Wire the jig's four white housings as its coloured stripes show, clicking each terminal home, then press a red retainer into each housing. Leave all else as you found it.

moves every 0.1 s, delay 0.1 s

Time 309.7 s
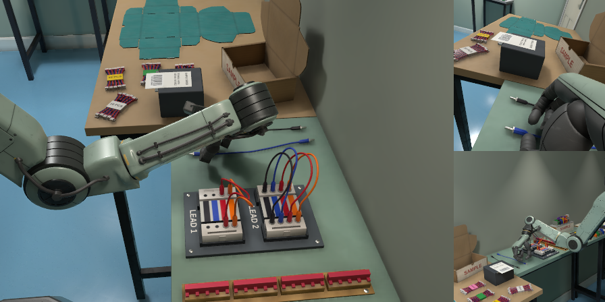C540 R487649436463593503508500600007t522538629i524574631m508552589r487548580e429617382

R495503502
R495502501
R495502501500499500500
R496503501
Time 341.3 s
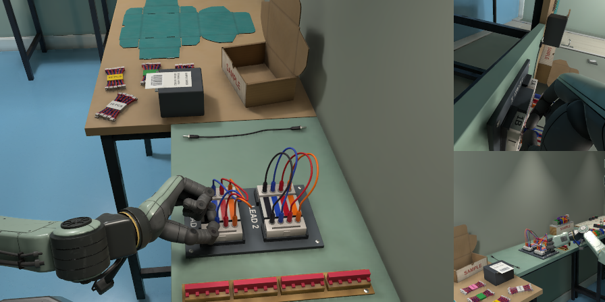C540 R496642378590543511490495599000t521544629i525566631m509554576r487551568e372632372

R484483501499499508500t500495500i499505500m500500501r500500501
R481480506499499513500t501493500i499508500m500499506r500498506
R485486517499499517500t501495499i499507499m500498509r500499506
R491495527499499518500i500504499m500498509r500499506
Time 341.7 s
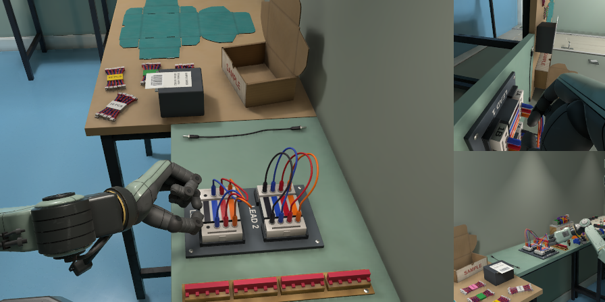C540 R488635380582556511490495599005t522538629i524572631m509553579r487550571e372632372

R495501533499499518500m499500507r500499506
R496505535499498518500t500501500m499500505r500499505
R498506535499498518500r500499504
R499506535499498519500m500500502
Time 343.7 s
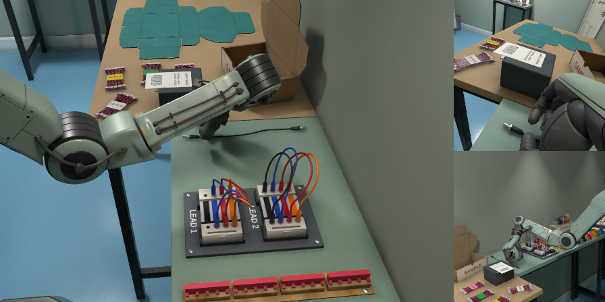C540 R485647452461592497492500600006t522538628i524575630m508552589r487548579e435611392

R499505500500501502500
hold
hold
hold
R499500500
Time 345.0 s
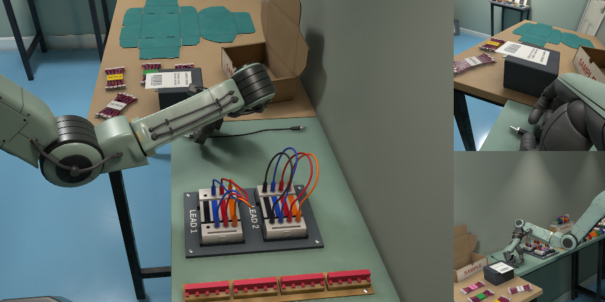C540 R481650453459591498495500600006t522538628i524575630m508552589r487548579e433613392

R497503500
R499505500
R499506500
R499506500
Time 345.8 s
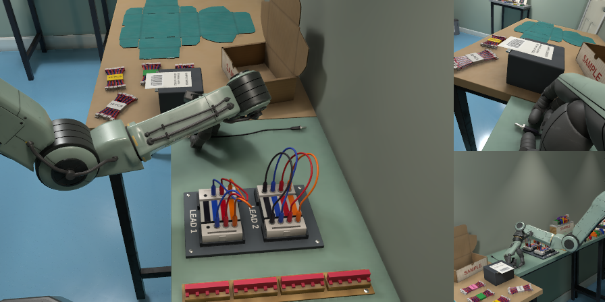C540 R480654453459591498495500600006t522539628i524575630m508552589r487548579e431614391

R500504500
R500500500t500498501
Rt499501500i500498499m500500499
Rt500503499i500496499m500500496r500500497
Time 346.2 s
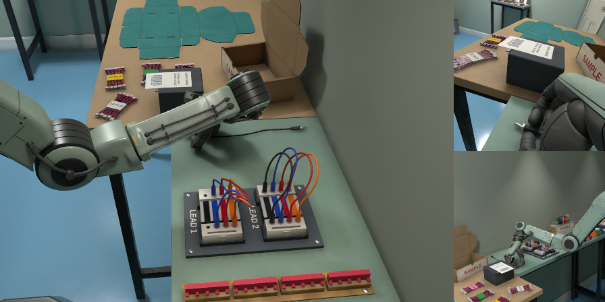C540 R480654453459591498495500600006t523538628i524575630m508552589r487548579e431614391

Rt500505498i501494498
Rt500505498m500500496r500500496
Rm500500496r500500497
Rt499497502i499501502m500500504r500500504
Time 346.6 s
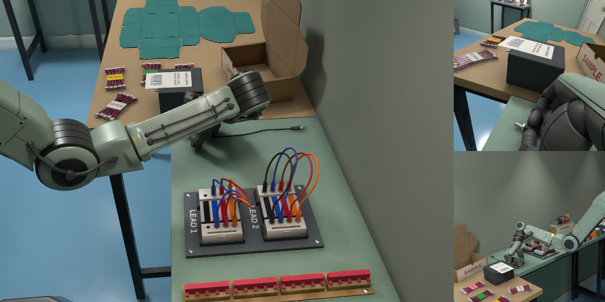C540 R480654453459591498495500600000t523543626i525569628m508552585r487549576e431614391

Rt500500502i500499502
Rt500502502i500498502
Rt500504501i500496500r500500501
Rt499504501i500495500
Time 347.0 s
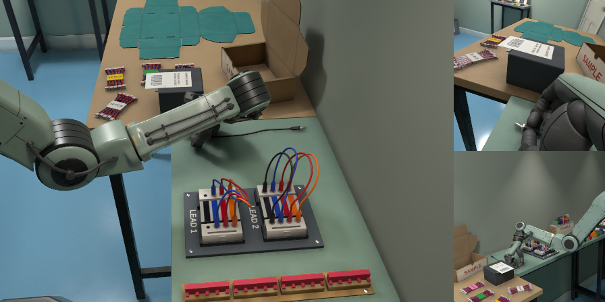C540 R480654453459591498495500600000t523544628i525568631m508552589r487548580e431614391

Rt499500500i500499500
Rt500502498i501498498m500500499r500500498
Ri501497498m500500496r500500496
Rt501504498i501496498
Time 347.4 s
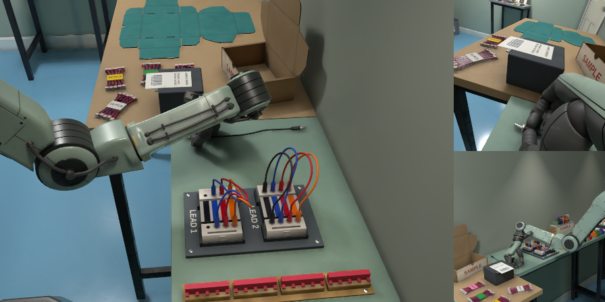C540 R480654453459591498495500600000t522545628i525567630m508552589r487548579e431614391

R500501500m500500496r500500496
Ri500497499m500500496r500500497
Rt500503499m500500496r500500497
Rm500500496r500501497
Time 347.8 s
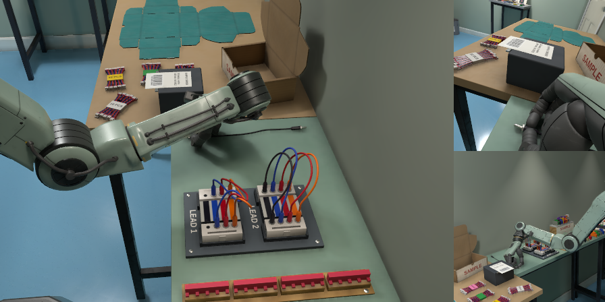C540 R480654453459591498495500600000t523545628i525567630m508552582r487548574e431614391

Rm500501497
Rr500501498
Rr500501499
hold
Rm500500501
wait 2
R500499500
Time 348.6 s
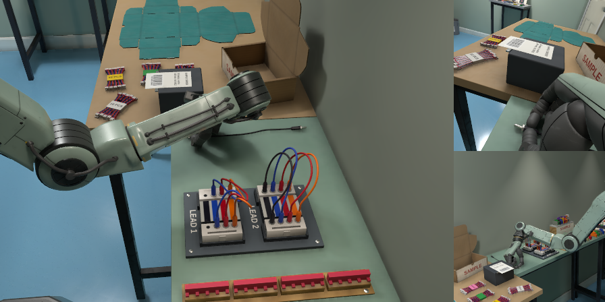C540 R480654453459591498495500600000t522545628i525567630m508553580r487550571e431614391

R500496500
R500491500m500500499
R500487500t500502500i500498499
R500486500m500500501r500500501
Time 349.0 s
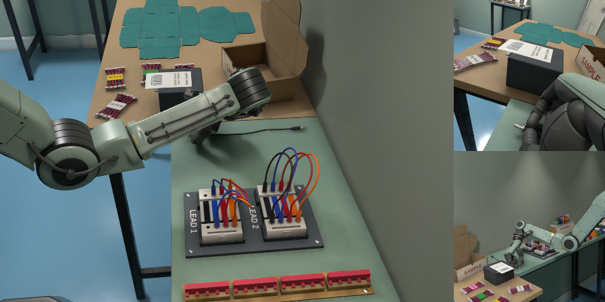C540 R480651453459591498495500600000t522545628i525566631m508553580r487550571e431614391

R500486500
R500489500
R500493500
hold
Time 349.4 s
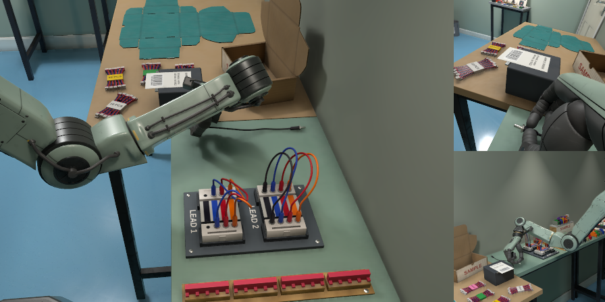C540 R480646453459591498495500600000t522545629i525567631m508553581r487550572e432614391

R500499500
hold
hold
R504492500500500498500t501503499r500500501
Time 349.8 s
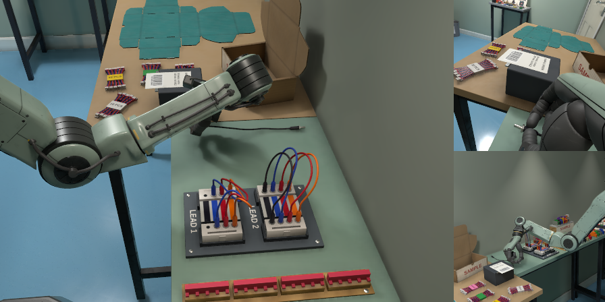C540 R480645453459591498495500600000t522545629i525567631m508553581r487550572e432613392

R508483500501500495500t501503498i501497498m500500499r500500499
R511478501502500493500t501504498i501496498m500500498
R512476501502500492500m500500497r500501497
R516472501503499490500
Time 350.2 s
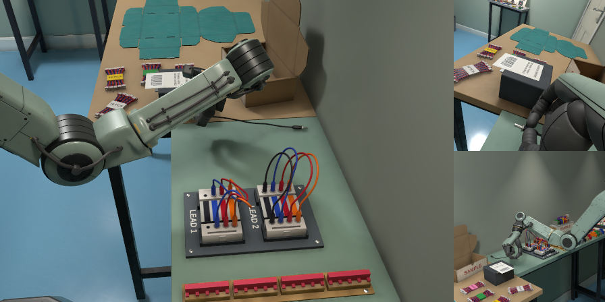C540 R484636453468595501495498600000t523545628i525566631m508553579r487550570e434612392

R520468501503499489500
R523465501503499487500
R525464501503498486500
R526464500503498485500
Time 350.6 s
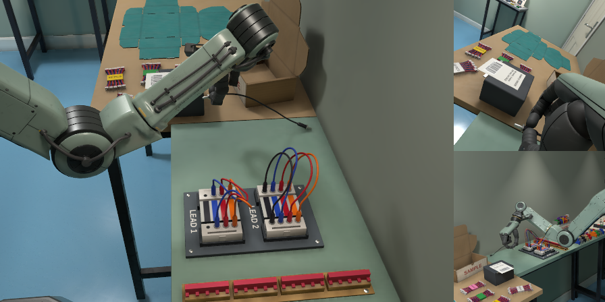C540 R494623454485599504492494600000t523545628i525566631m508553578r487551569e438609393

R526466499502498484500
R523468498502498483500
R518469498502498483500
R512471496502497483500
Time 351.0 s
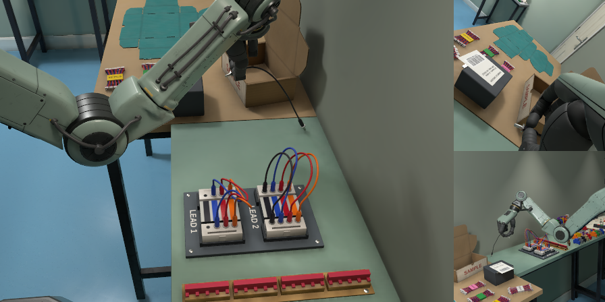C540 R506608454510599508488493599000t523545628i525566631m508553578r487551569e444603394

R506473494502497483500
R498476491502497483500
R490479489502497483500
R483482488502497483500m500501499r500500499
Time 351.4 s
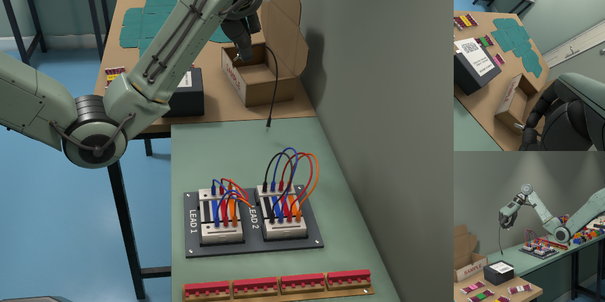C540 R508596451535593512481494598000t523545628i525566631m508553578r487551569e443604394

R478485487502497483500t501505498i501495498m500501498
R475489485502496483500t501506497i501494497
R474492485502496485500t501507497
R475495486501497487500t501508496i501493496r500501499
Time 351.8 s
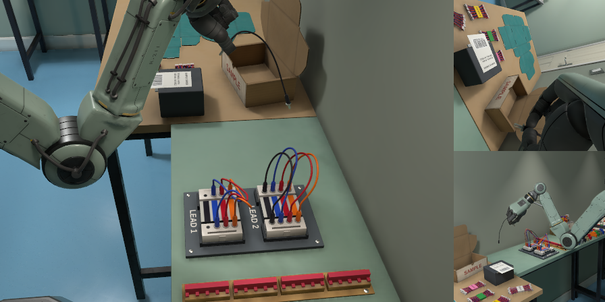C540 R499589444558580518475496597000t523545628i525566631m508554576r487551568e435612390

R477497488501498488500t501509495i501492496
R481499491501498491500
R485499493501498493500t501508496i501493496
R489499494500499494500t501507497i501494497
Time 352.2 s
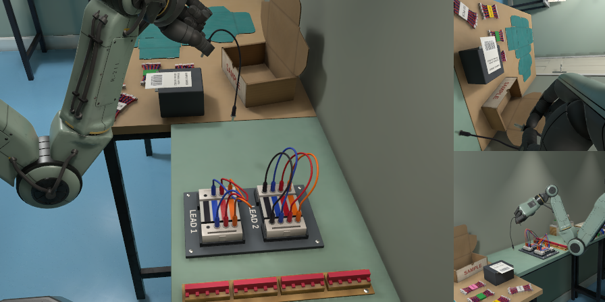C540 R490587440570568522471499596000t523546628i525566631m508554576r487552567e424619385

R493500496500499496500t501504498i501497498
hold
R499500500r500499501
R500500500
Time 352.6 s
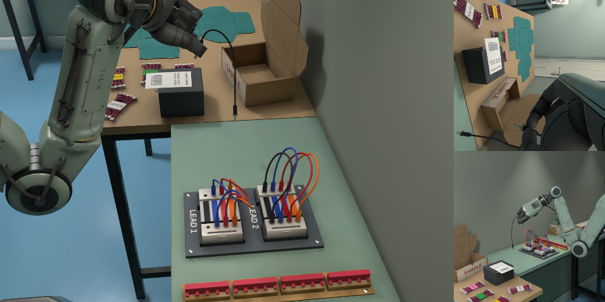C540 R488587438573564523470500595000t523546628i525566631m508554576r487552567e420622384

hold
hold
hold
hold
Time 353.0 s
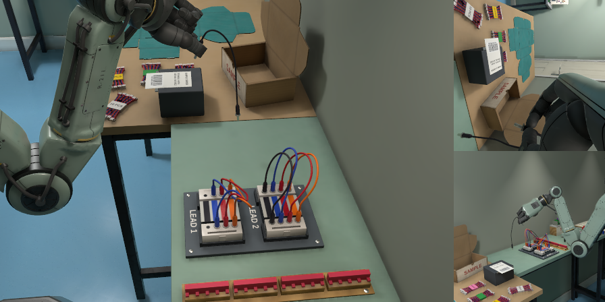C540 R487587438573565523470500595000t523546628i525566631m508554576r487551568e420622384

hold
hold
hold
hold
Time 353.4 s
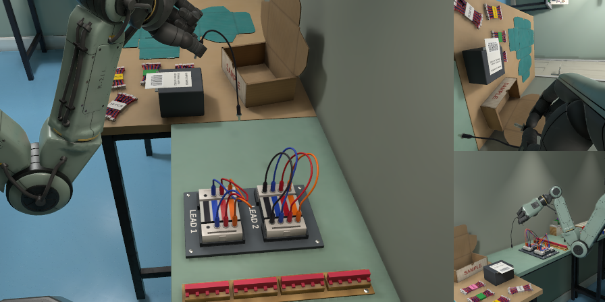C540 R488587438573565523470500595000t523546628i525566631m508554576r487551568e420622384

R500503500
R500508500
R500514500
R500519501
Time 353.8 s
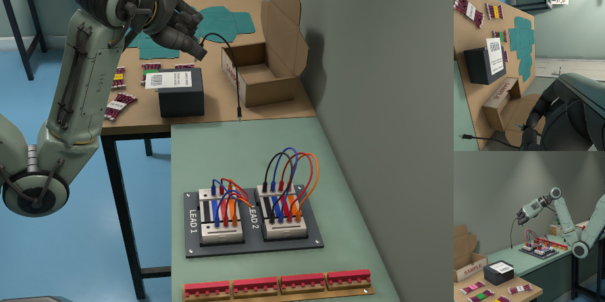C540 R488591438573565523470500595000t523546628i525566631m508554576r487551568e417623383

R500522501
R500524501
R500525501
R498525500
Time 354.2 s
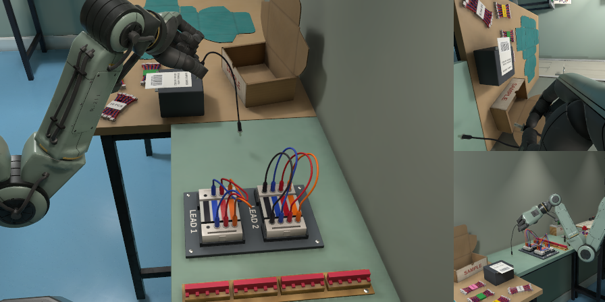C540 R488600439573565523470500595000t523546628i525566631m508554576r487551568e410626380

R492523496500500499500
R485522490
R476522480501500498500
R470523471
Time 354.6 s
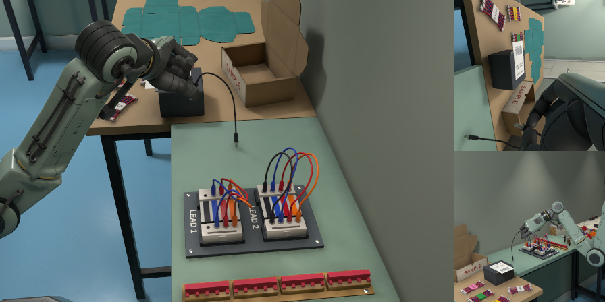C540 R483610436573564523470500595000t523546628i525566631m508554576r487551568e398630376

R471523463501500498500m500500501
R478522459501499497500t501505497i501495498
R494522458500500497500t501506497m500500499r500501499
R511522459500501498500t501508496i501493497m500500499
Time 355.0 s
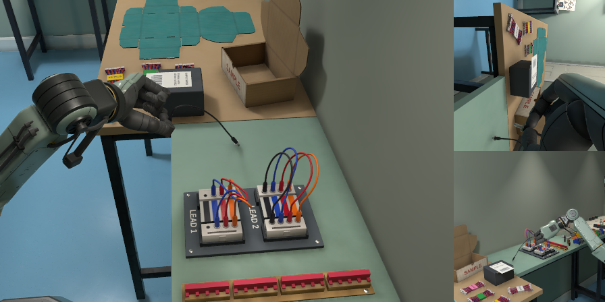C540 R472620419576560525469499595000t523546628i525566631m508554577r487551568e374632369

R524522462500500498500i501493496
R531521466500500498500t501509495i501492496
R531520472500501498500
R527518478
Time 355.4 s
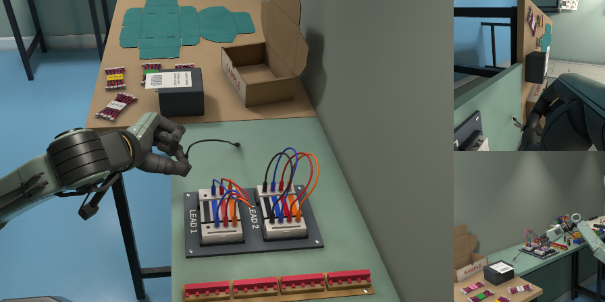C540 R484631402578557526469499595000t523546628i525566631m508554576r487552567e376632369

R519514486499501499500
R511510492
R505505496t501508496i501494497
Rt501505497i500496498
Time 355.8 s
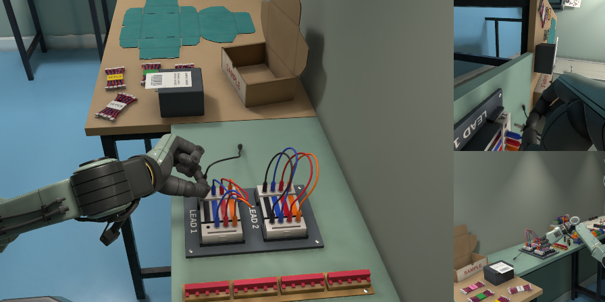C540 R490635397579556525470500595000t523546628i525566631m508554576r487552567e379632369

Rt501504498i500497499
hold
Rm500500501r500499501
hold
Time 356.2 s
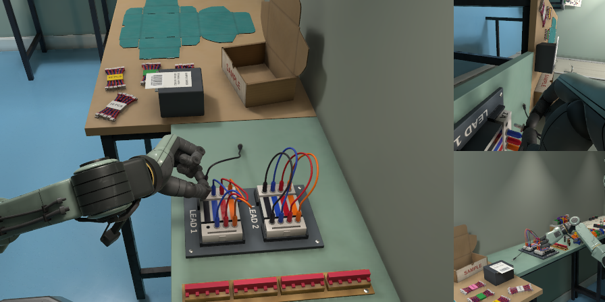C540 R490635397579556525470500595000t523545628i525566631m508554576r487552567e379632369

hold
R501502500502500496500
R501504500504500492500
R501505500505500490500
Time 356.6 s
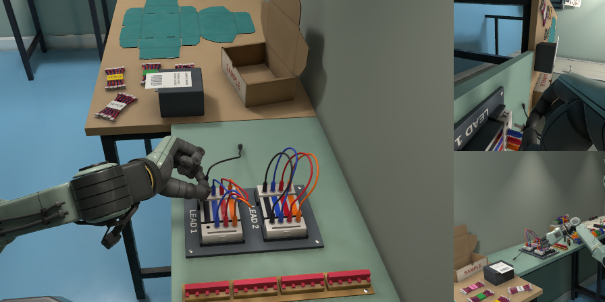C540 R491636397581553526470499595000t523545628i525566631m508554577r487551568e378632369

R500504501504500490500
R500505500
R500505500
R500505500
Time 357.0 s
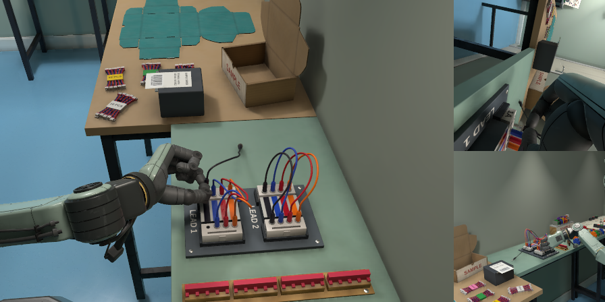C540 R491637398586543528470498595000t523545628i525566631m508554577r487551568e373632370

R500505500
R499504499
R497503499
hold
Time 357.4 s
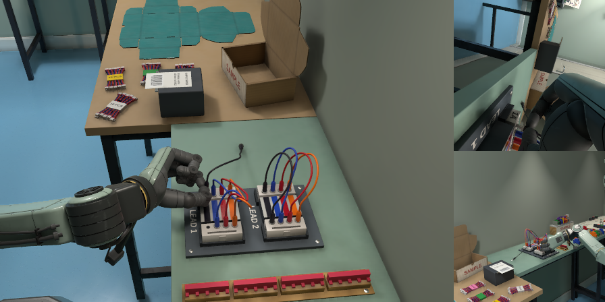C540 R491639397586543528470498595000t523545628i525566631m508554577r487551568e372632370

R499502500t501505497i501496497
Rt501506497i501495497
R500501500t501507496i501494496m500500499r500501499
Ri501493496
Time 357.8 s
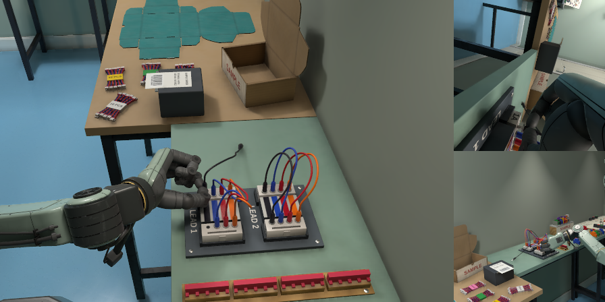C540 R490639397586543528470498595000t523546628i525567631m508554577r487551568e371632371

Rt501510495i502490495
R500502500t502516491i503485491m500500501r500499501
R500505500t503519488i504482488m500500501
R500507500t503520488i504481487
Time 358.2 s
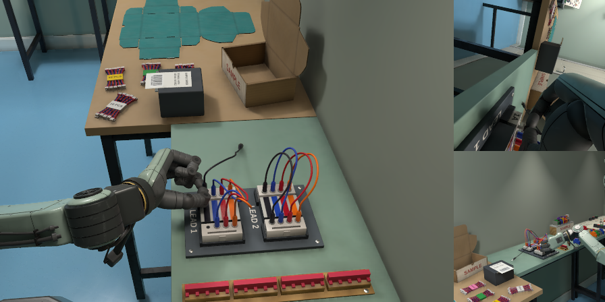C540 R490640397586543528470498595000t522546628i525567631m508554576r487551568e371632371

R499508499i504480487m500500499r500501499
R498509500500500500500
R499510500
R499512500
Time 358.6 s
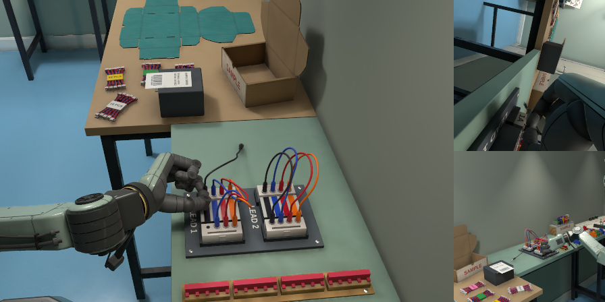C540 R491642397587541528470498595000t522547628i524567631m508554576r487552567e371632371

R499515500
R499517500
R499518501
R499515501
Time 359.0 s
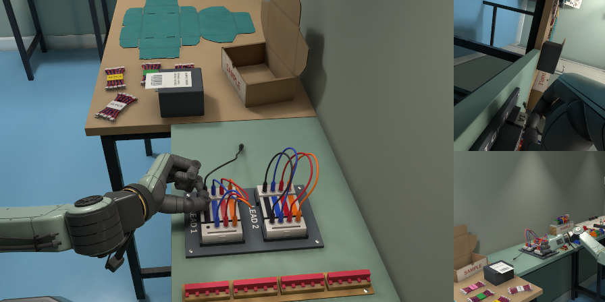C540 R491642397587541528470498595000t522547628i524567631m508554576r487552567e371632371

R499510501
R499507501
R499505500
R499504500
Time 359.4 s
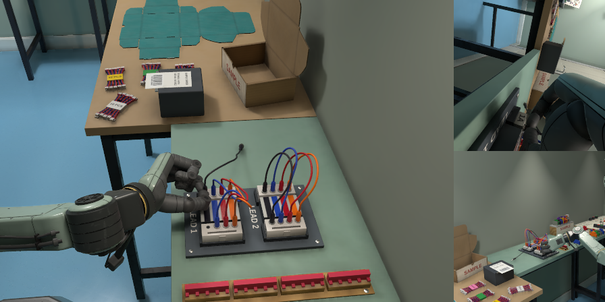C540 R491642397586542528470498595000t522547628i524567631m508554576r487552567e371632371

hold
R499504500500500500500
hold
Rt502515492i503485491
R499503500t501505497i501494497
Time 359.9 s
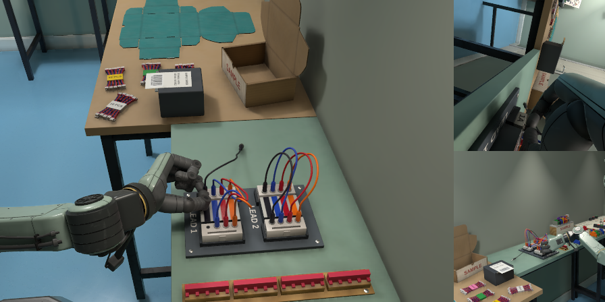C540 R491642397586542528470498595000t522547628i525567631m508554576r487552567e371632371

R499501500t500499500i500501500
hold
R499501500t500499500
R494496499500501502500t500499500i500501500
R489490497500503504500t500497500i499503500
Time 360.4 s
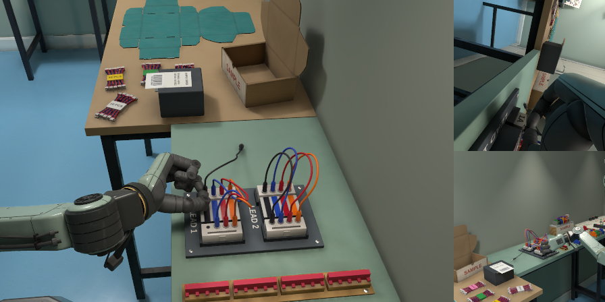C540 R490642397586542528470498595000t522546629i524568631m508554576r487552567e370632371

R485483497501505508500t500493500i499507499m500499504r500498503
R485480499502508512500m500499507r500497507
R492486506503511513500m500500507r500497508
R499494512504513513500m500500507r500498508
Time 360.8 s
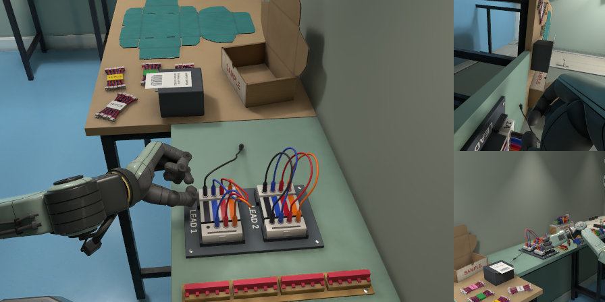C540 R484636396582552522478493597004t522540629i524574631m508553579r487550570e367631372

R503500516505513512500m500500507r500499506
R505502517506513511500t501500500m500499506r500500504
R507504517506513511500m500500503
R508504518507513511500m500500502
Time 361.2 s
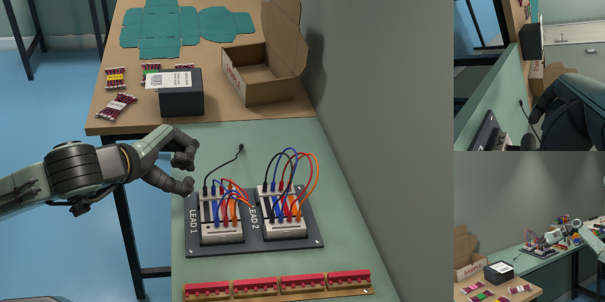C540 R485635402574566510501484599006t522538629i524575631m508553588r487548579e366631370

R509504519507513510500
R509504518507514510500
R509503517508514510500
R510501516508514509500
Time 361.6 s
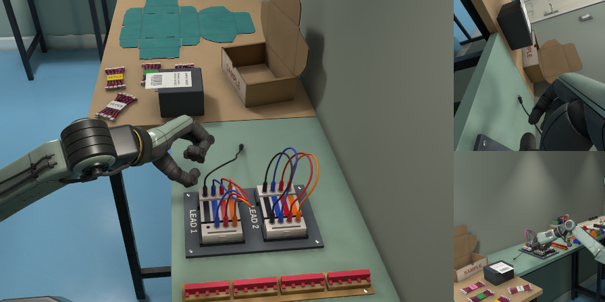C540 R488638409563577502525477594006t522538629i524575631m508552590r487548579e370632368

R512499515507514509500
R512498515507514509500
R512497513507515509500
R513495512507515509500
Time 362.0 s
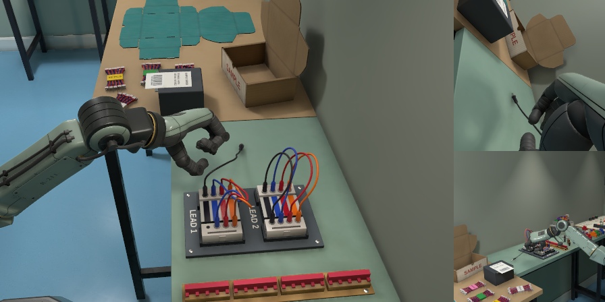C540 R492638416551586499548472583006t522538629i524575631m508552590r487548579e377632369

R513495512507515508500
R512496511506515508500
R512496511506515508500
R511498512506516509500
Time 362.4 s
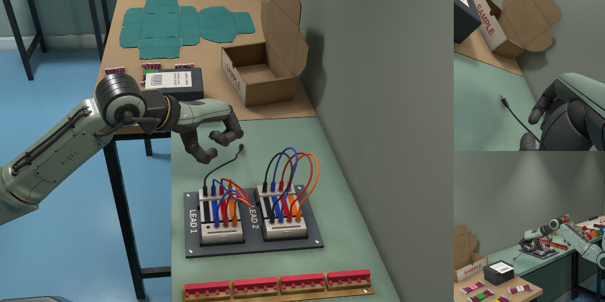C540 R498636421539592497570473566006t522538629i524575631m508552590r487548579e387631373

R510499513505516509500
R510500513505515508500
R509501512505515508500
R508502512506516508500
